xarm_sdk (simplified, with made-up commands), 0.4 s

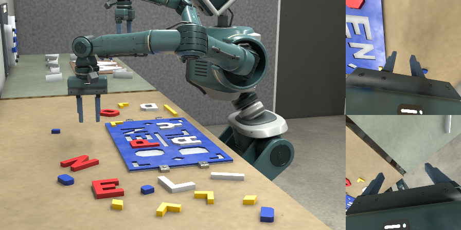R 301 -474 230, 0 0 -100, -51 -86 0, 110. L 545 268 65, 0 0 -100, 99 -15 0, 37. Base. Camera 683 1656 422, -26 -93 -25, -96 27 0
right.set_servo_cartesian([301.0, -474.0, 229.9, 179.8, -0.1, -30.5])
right.set_gripper_position(850)
left.set_servo_cartesian([544.9, 267.7, 64.6, -179.9, 0.2, 81.6])
left.set_gripper_position(284)
base.move(0.0, 0.0, 0.0)

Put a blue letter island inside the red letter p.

right.set_servo_cartesian([300.9, -474.0, 229.9, 179.9, -0.1, -30.5])
left.set_servo_cartesian([611.2, 202.6, 57.5, -180.0, 0.3, 77.2])
base.move(-0.1, 0.1, 0.0)
